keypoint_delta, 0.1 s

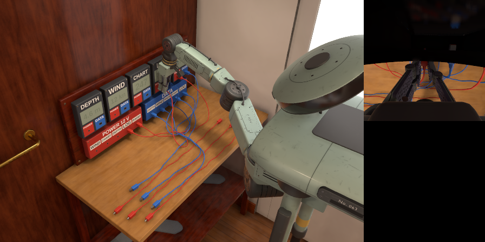R -84 847 1371, -18 97 14, 61 0 79, 14. Base. Camera 1832, 0 61 80, 100 0 0

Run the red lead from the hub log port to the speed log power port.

R495500504506500513490500491
